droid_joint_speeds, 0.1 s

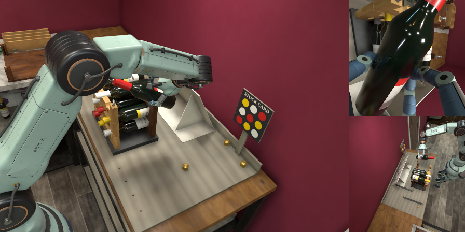R joints -5 24 84 48 81 -75, 492 226 340, -18 73 -66, 48 65 59, 36, tips 0 -60 146, 7 8 143, -3 8 145. Torso joints 311. Base. Camera 127 -448 868, 44 62 -65, 86 -49 11

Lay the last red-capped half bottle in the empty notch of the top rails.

[-0.51, -0.28, -0.06, -0.45, -0.53, -0.14, 0.85, 0.000, 0.000, 0.000, 0.000, 0.000, 0.000, 0.000, 0.000, 0.000, 0.000, 0.000, 0.000, 0.00]
